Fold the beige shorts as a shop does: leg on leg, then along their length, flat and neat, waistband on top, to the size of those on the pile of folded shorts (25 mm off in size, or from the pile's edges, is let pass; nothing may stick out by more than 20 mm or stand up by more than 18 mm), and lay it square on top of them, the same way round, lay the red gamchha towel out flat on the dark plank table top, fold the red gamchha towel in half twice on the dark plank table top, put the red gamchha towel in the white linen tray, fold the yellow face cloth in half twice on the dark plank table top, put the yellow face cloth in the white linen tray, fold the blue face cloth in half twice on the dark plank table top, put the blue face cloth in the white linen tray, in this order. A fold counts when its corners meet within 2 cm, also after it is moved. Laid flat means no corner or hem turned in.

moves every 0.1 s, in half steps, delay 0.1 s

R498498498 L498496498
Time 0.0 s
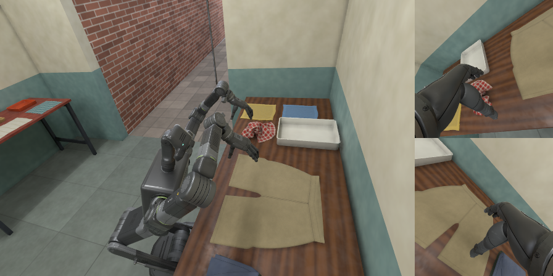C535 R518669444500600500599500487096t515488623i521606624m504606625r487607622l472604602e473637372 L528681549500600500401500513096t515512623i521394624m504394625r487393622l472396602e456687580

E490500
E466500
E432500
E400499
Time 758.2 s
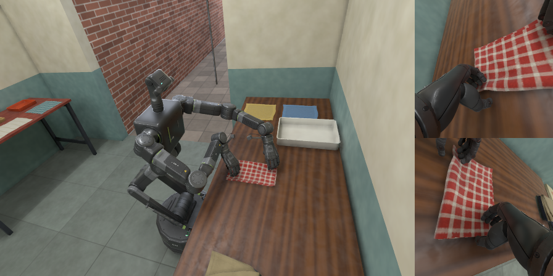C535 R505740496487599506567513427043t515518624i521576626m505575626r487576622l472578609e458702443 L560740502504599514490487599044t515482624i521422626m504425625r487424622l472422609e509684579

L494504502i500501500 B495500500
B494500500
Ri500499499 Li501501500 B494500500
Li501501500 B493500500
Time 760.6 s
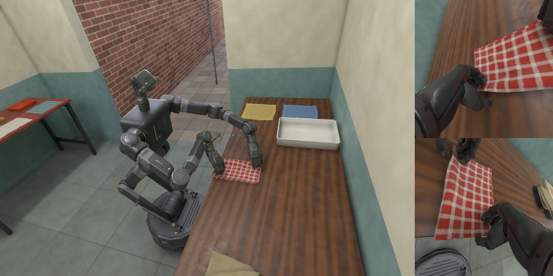C535 R483740503487599506567513427042t515518624i521575626m504575625r487576622l472578609e437702450 L538740509504599514490487599042t515482624i521425625m504424625r487424622l472422609e488684586

B493500500
Li500499501 B493500500
B494500501
Lm499500500 B495500501
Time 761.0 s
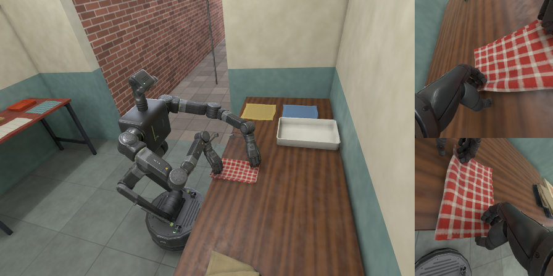C535 R480740504487599506567513427043t515518624i521576625m504575625r487576622l472578609e434702451 L535740510504599514490487599043t515482624i521424626m505424626r487424622l472422609e485684587

B496500500
B496500499
Ri499500501m500500501
B498500500
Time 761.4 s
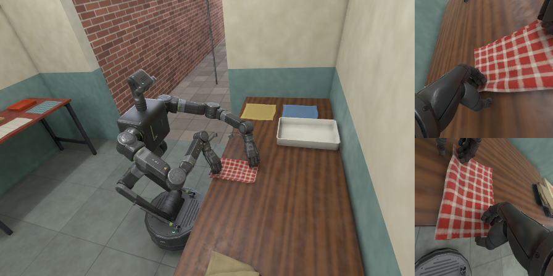C535 R478740505487599506567513427043t515518624i521576625m504575625r487576622l472578609e432702451 L534740511504599514490487599042t515482624i521424626m504424626r487424622l472422609e483684587

Li501500499
hold
hold
Ri500499500 Lm500500499
Rm501500499
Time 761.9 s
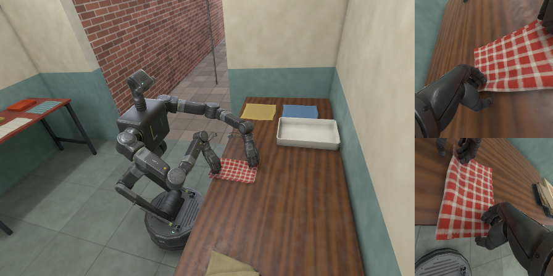C535 R478740505487599506567513427043t515518624i521576626m504575626r487576622l472578609e431702452 L533740511504599514490487599042t515482624i521424625m504425625r487424622l472422609e482684588

Li500500501
hold
Lm500500501
Ri501500500m500500501
Li500499500
hold
R498498501500500500500 L498498501500500500500
Rm499500500 Lm500499500
R498488501e507484496 L498486501
R494474502e515464489 L499468503
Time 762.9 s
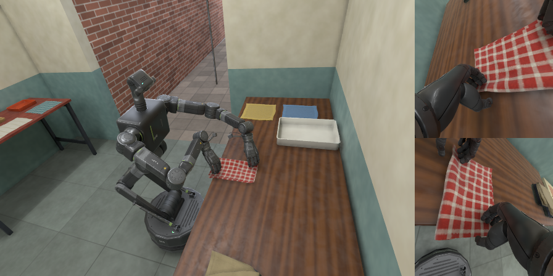C535 R478740505487599506567513427043t515518624i521576626m504575626r487576622l472578609e431702452 L533740511504599514490487599042t515482624i521425625m504425626r487424622l472422609e482684588

R494470500e515460489 L499448511500498500500
R492476502499498498500i499500500e510472492 L500438519500494500500
R493486504499494498500e506480494 L498438532498486501500
R495492504499492496500m500501500r500501500l500501500e506482494 L496444546496478499500
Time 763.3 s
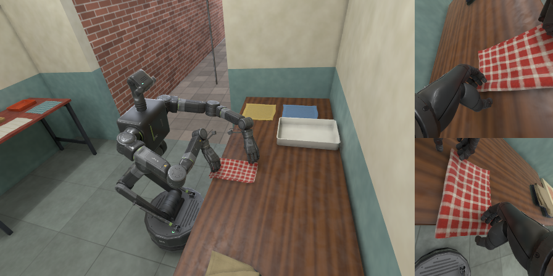C535 R477736505488599505567513427043t515518624i521576626m504575626r487576622l472578609e434696450 L533732513504599514489487598043t515482624i521424626m504424626r487424622l472422609e483680591

R497494503498488494500e506478492 L492450558496470499500
R496494506496486495500 L488454565496464501500
R496496506496486495500e504476492 L483458569496460501500
R495498504496486495500 L480458568496460501500
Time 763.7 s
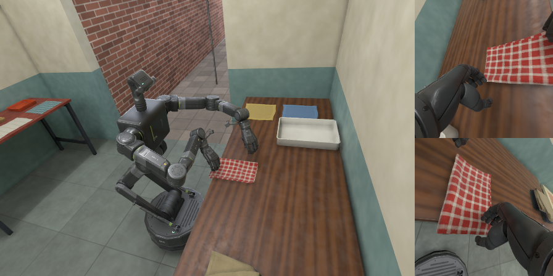C535 R477735506490599503573509432043t515518624i521576626m504576626r487577622l472578609e435692448 L532722523502599512470489595043t515482624i521424626m504424626r487424622l472422609e483677605

R497496503498488494500e505474490 L476458563496462501500
R495498504498488494500t500499500i500501500e506476492 L474456557498464501500
R497498503498490494500 L468454555500464500500
R496498501498490494500e503478495 L459452554500466500500
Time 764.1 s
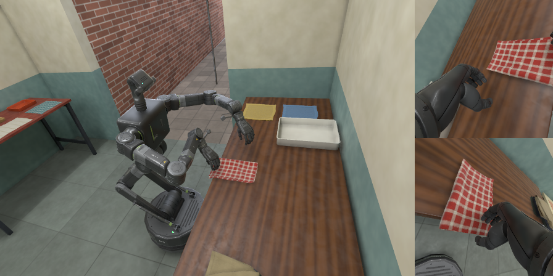C535 R477734507494600500579505439043t515518624i521576626m504576626r487577622l472578609e436687447 L528714536499600509447492584043t515482624i521424626m504424626r487424622l472422609e480674620

R496498501499492496500 L451452556501466502500
R494498502499492496500r500501500l500501500e505474496 L447452555501466502500
R495500504499492496500 L442456555501466502500
R497498503498492494500 L442458553502468499500
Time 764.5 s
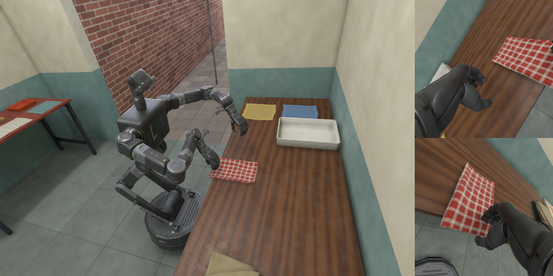C535 R476735507497600499583502444044t515517624i521577626m504576626r487577622l472579609e436684446 L520705547496600508429492569043t515482624i521424626m504424626r487424622l472422609e475669632

R497498503498490492500 L444462548502470499500
R495498504497488491500t500499500i500501500m500501500 L447466543501470502500
R493500504496486487500l500501500 L451472537501472502500
R493502504496484482500 L454478532501476502500
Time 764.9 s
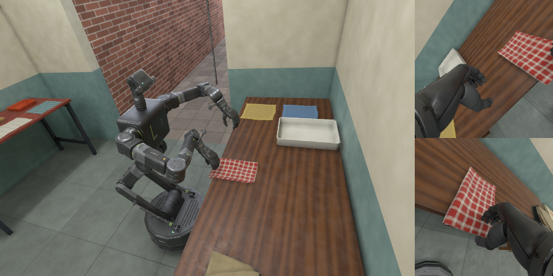C535 R476735508501600497586497449045t515517624i521577626m504577626r487577622l472579609e437682445 L509698557495600507415492553043t515482624i521424626m504424626r487424622l472422609e470666640

R493504504496484480500 L464484525500482500500
R492504502496488482500 L472488518500486500500
R494502502498492488500 L482492510
R496500499500496494500 Le497490503
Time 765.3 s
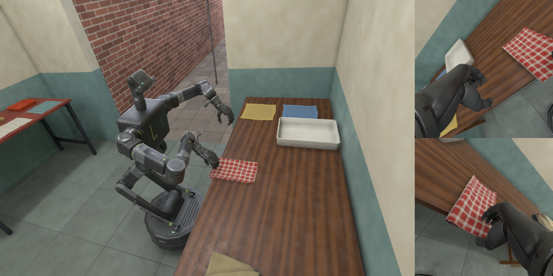C535 R475735509514599494590485458046t515516624i521577626m504577626r487577622l472580609e436683444 L502695562494600506409492540043t515482624i521424626m504424626r487424622l472422609e467665645

L497498499
hold
hold
hold
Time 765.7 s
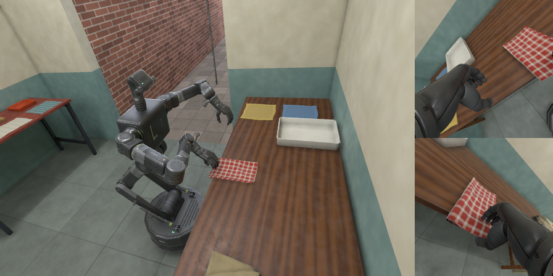C535 R475736509517598495590483460046t515516624i521577626m504577626r487577622l472580609e435683444 L501695563494600506408492539043t515482624i521424626m504424626r487424622l472422609e467663645

hold
L497498497
L496496495
hold
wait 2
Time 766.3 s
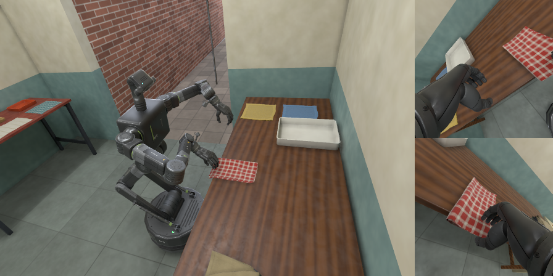C535 R475736509517598495590483460046t515516624i521577626m504577626r487577622l472580609e435683444 L501695563494600506408492539043t515482624i521424626m504424626r487424622l472422609e467663645

hold
R497498497 B500501500
R496498493 B500503500
R494498489e498492492 B500505500
R494498487 B500506500
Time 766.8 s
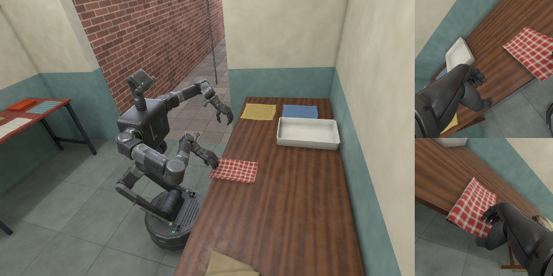C535 R475736509516598495590483460046t515516624i521577626m504577626r487577622l472580609e435683444 L501694563494600506408492539043t515482624i521424626m504424626r487424622l472422609e467663645

R493498485 L496498501 B500507500
R491498480 B500509500
R491498478 B500511500
R490498476 B500512500
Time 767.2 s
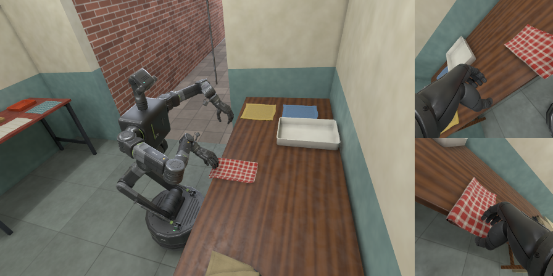C535 R475736509517598495590483460046t515516624i521577626m504577626r487577622l472580609e435682444 L502695566494600506408492539043t515482624i521424626m504424626r487424622l472422609e468663648

R491498472 B500513500
R490498470 B500514500
R487498468 B500515500
R486500469e479488473 B500516500
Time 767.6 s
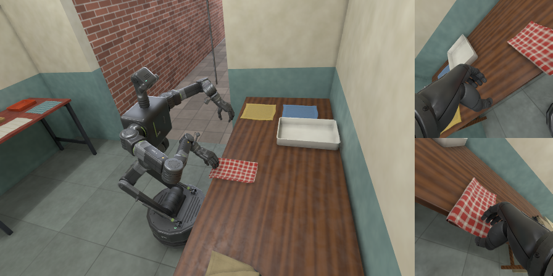C535 R476736509517598495590483460046t515516624i521577626m504577626r487577622l472580609e433681444 L504695572494600506408492539043t515482624i521424626m504424626r487424622l472422609e470663654

R487498466 B500516500
R486498465 B500516500
R486498463 B500517501
R486498465 B500517501
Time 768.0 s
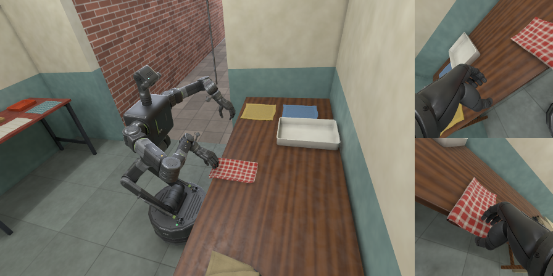C535 R475736509517598495590483460046t515516624i521577626m504577626r487577622l472580609e430679445 L506695579494600506408492539043t515482624i521424626m504424626r487424622l472422609e472663660

R488498468 B500517500
R489498466 B500516500
R486498465 B500516500
R488498468e474488477 B500515500
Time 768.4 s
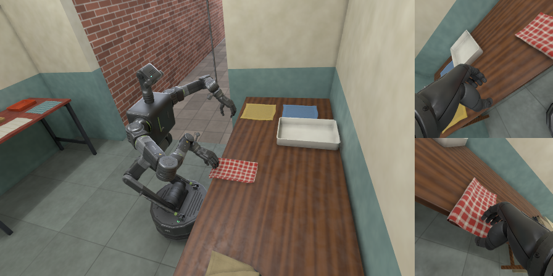C535 R476736510516598495590483460046t515516624i521577626m504577626r487577622l472580609e426678446 L508695586494600506408492539043t515482624i521424626m504424626r487424622l472422609e474663667

R488498468 B500514500
R491498471 B500513500
R489498474 B500512500
R491498478 B500511500
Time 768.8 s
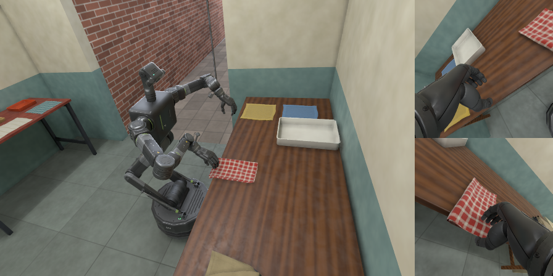C535 R476736510517598495590483460046t515516624i521577626m504577626r487577622l472580609e423676447 L510695591494600506408492539043t515482624i521424626m504424626r487424622l472422609e476663673

R491498480 B500509500
R493498484 B500507500
R493498485 B500506500
R494498489 B500505500
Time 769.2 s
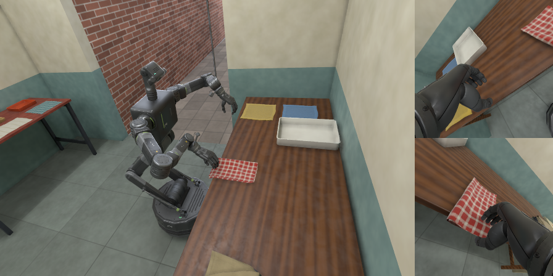C535 R475736510516598495590483460046t515516624i521577626m504577626r487577622l472580609e420676448 L511695595494600506408492539043t515482624i521424626m504424626r487424622l472422609e477663677

R496498493 B500503500
hold
hold
hold
